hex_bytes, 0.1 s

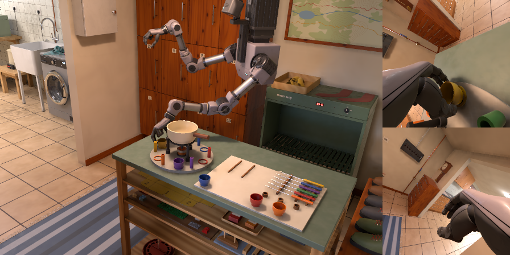R -287 431 2394, -45 89 -10, -83 -45 -31, 30, tips 15 25 125, 22 69 125, 5 70 125, -11 40 66, -27 38 59. L -145 870 1745, 14 94 -30, 98 -9 17, 49, tips 15 -14 124, 23 -79 126, 5 -78 125, -12 -43 55, -28 -40 51. Base. Camera 931, 1 41 91, 100 -3 0

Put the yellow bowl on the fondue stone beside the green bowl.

800800800800800800B0580080080080080080080080080080080080080080080080081580E84B81F7E9A37800800800800800800800800800800800800800800800800800800
